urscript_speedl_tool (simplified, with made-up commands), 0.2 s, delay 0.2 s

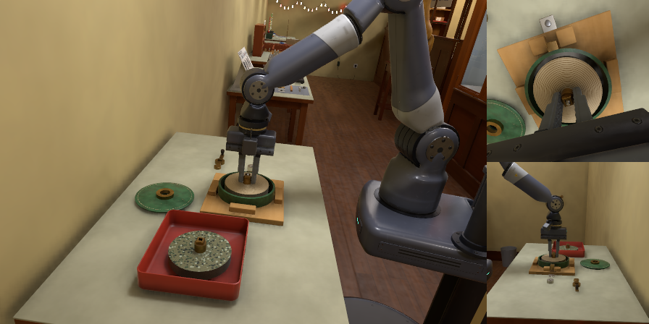R 40 380 749, -1 100 0, 99 1 -11, 20. Base. Camera 440, 3 41 91, 100 -8 0

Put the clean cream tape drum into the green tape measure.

speedl(in_tool([0.000, 0.001, 0.014, 0.00, 0.00, 0.00]), a=5)
rq_move(213)
set_base([0.000, 0.000, 0.00])
